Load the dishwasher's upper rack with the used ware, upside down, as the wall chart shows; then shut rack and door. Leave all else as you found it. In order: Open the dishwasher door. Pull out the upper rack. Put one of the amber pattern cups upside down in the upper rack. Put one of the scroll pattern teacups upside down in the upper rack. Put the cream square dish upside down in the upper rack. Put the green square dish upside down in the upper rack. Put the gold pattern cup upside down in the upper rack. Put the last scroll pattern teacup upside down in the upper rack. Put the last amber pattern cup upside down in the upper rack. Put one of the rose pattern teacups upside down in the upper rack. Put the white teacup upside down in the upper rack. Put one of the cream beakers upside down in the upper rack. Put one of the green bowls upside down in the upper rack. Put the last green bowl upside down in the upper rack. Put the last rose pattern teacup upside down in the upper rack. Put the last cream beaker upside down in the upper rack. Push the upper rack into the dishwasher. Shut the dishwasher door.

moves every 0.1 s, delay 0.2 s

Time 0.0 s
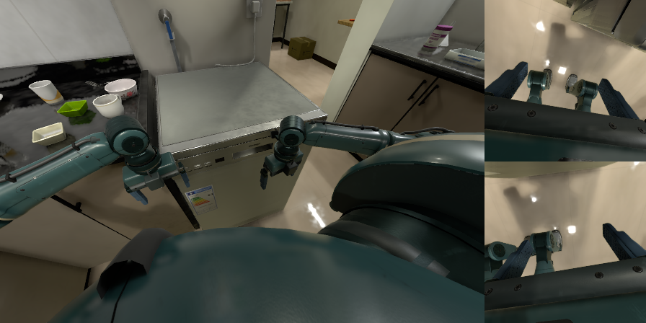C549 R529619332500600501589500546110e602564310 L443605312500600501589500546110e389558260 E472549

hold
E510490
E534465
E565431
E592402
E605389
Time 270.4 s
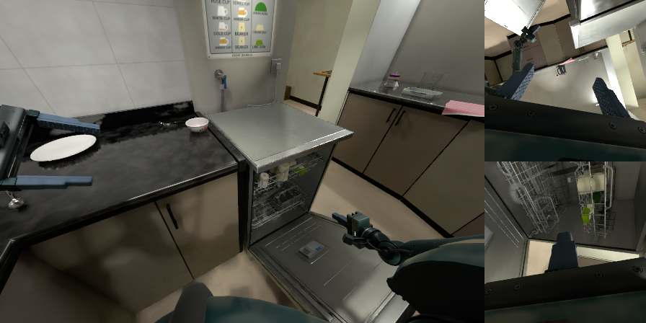C537 R595644346477544587483410541000e626551271 L433540311578543545480450584092e363542222 E486537

R520511449497501497500
R521512448497502496500
R520513449497502496500
R520514449497502496500
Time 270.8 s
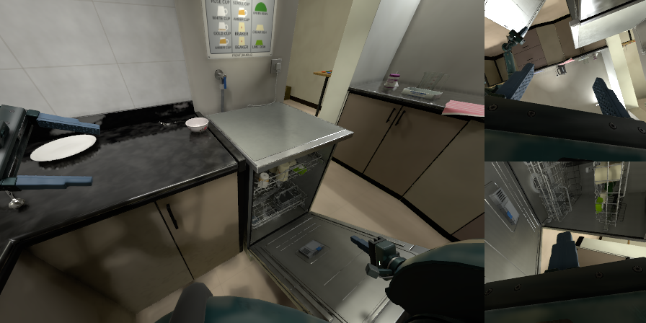C537 R603649323481549585480414546000e627548267 L433540311578543545480450584092e363542222 E486537

R520516450497502497500
R520518451497502497500
R520519451497502496500e496521502
R519521451496502496500e494527503
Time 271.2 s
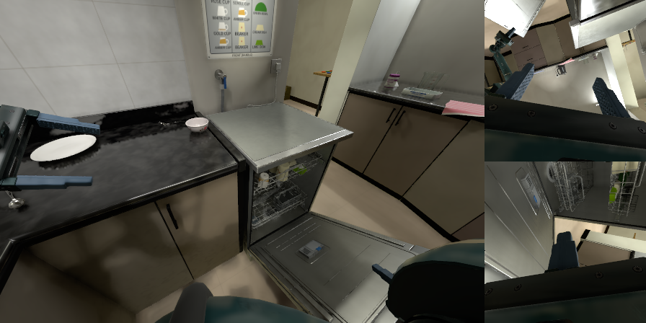C537 R613657299487555583476417551000e627552266 L433540311578543545480450584092e363542222 E486537

R518523453497502497500e493531499
R518527454497502497500e492535492
R518531455496502496500e490538486
R516536461496502496500
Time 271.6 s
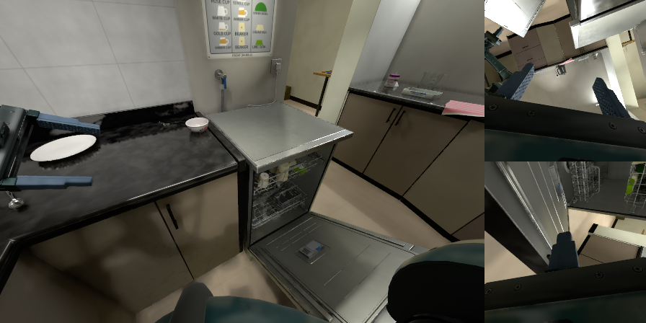C537 R620665281492558581474421555000e624566265 L433540311578543545480450584092e363542222 E486537

R513542467497502496500
R507548481497502496500
R501551494497502497500
R495544508498502498500
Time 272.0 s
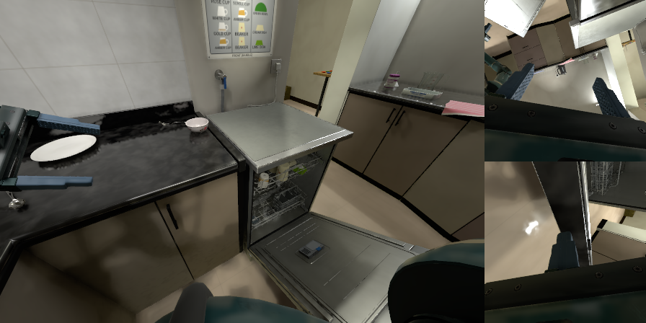C537 R626682265497562578471425559000e616584257 L433540311578543545480450584092e363542222 E486537

R491532516
R492510516
R494491512500500501500
R494477512502499502500
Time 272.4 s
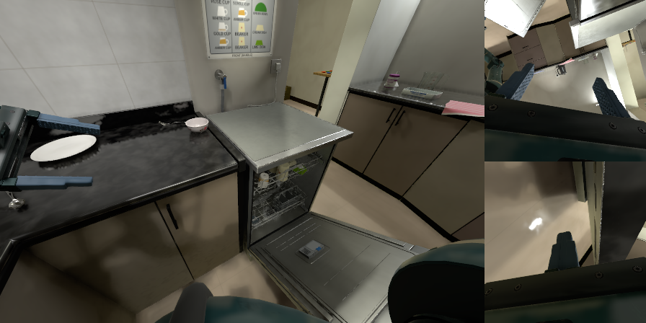C537 R623698269499564577471426561000e609594255 L433540311578543545480450584092e363542222 E486537

R491470516503498503500
R488462522504498504500
R486456526505497505500e519462520
R484454529505497505500
